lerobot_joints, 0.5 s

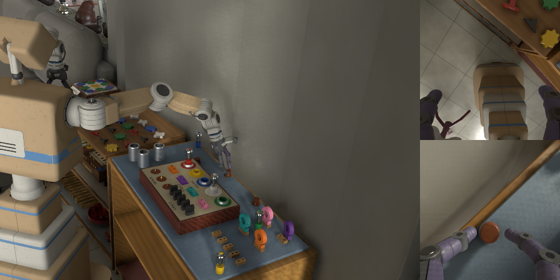R joints 97 28 125 47 37 29 1, 403 -720 47, -3 -39 -92, -100 6 0, 37, tips 0 -26 146, 0 28 147. L joints 132 -2 -113 80 -73 42 -99, 404 70 255, 0 0 -100, 0 -100 0, 126, tips 0 75 146, 0 -74 147. Torso joints 396. Base. Camera -1322 -980 1079, 87 18 -46, 23 -97 6
{"right_j1.pos": 96.5, "right_j2.pos": 27.8, "right_j3.pos": 125.2, "right_j4.pos": 47.3, "right_j5.pos": 37.2, "right_j6.pos": 29.0, "right_j7.pos": 0.5, "right_grip.pos": 30, "right_thumb_x.pos": 0.0, "right_thumb_y.pos": -26.3, "right_thumb_z.pos": 146.3, "right_index_x.pos": 0.0, "right_index_y.pos": 27.5, "right_index_z.pos": 146.9, "left_j1.pos": 132.2, "left_j2.pos": -2.3, "left_j3.pos": -112.7, "left_j4.pos": 80.4, "left_j5.pos": -73.1, "left_j6.pos": 42.2, "left_j7.pos": -98.8, "left_grip.pos": 100, "left_thumb_x.pos": 0.0, "left_thumb_y.pos": 74.6, "left_thumb_z.pos": 146.0, "left_index_x.pos": 0.0, "left_index_y.pos": -74.0, "left_index_z.pos": 146.6, "t1.pos": 395.9, "forward.pos": 0.0, "left.pos": 0.0, "turn_left.pos": 0.0}

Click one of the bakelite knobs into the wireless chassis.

{"right_j1.pos": 94.7, "right_j2.pos": 28.3, "right_j3.pos": 126.4, "right_j4.pos": 45.8, "right_j5.pos": 36.4, "right_j6.pos": 28.7, "right_j7.pos": 1.1, "right_grip.pos": 7, "right_thumb_x.pos": 0.0, "right_thumb_y.pos": -15.2, "right_thumb_z.pos": 146.3, "right_index_x.pos": 0.0, "right_index_y.pos": 16.5, "right_index_z.pos": 146.9, "left_j1.pos": 132.2, "left_j2.pos": -2.3, "left_j3.pos": -112.7, "left_j4.pos": 80.4, "left_j5.pos": -73.1, "left_j6.pos": 42.2, "left_j7.pos": -98.8, "left_grip.pos": 100, "left_thumb_x.pos": 0.0, "left_thumb_y.pos": 74.6, "left_thumb_z.pos": 146.0, "left_index_x.pos": 0.0, "left_index_y.pos": -74.0, "left_index_z.pos": 146.6, "t1.pos": 395.9, "forward.pos": 0.0, "left.pos": -0.1, "turn_left.pos": 0.0}
